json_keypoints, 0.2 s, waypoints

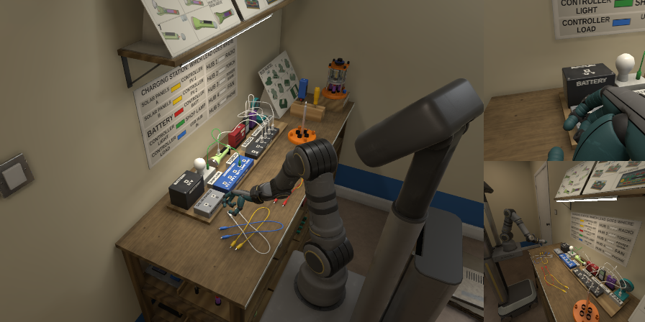R 435 -115 152, 37 64 -67, 87 -50 0, 13, tips 14 21 90, 15 57 91, 6 37 62. Base. Camera 1 613 1002, 37 -71 -60, -89 -46 0
{"arm": {"points": [390.8, -192.8, 232.4, 421.2, -107.2, 152.3, 449.7, -123.6, 152.3], "thumb": [14.2, 21.5, 90.4], "index": [14.5, 57.3, 91.3], "middle": [5.5, 36.7, 61.9]}, "base": [0.0, 0.0, 0.000]}

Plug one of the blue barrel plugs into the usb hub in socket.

{"arm": {"points": [372.2, -217.9, 213.4, 421.8, -135.0, 140.2, 447.5, -157.3, 140.2], "thumb": [14.9, 20.4, 90.5], "index": [14.5, 57.6, 91.6], "middle": [5.5, 36.7, 62.0]}, "base": [0.0, 0.4, 0.000]}
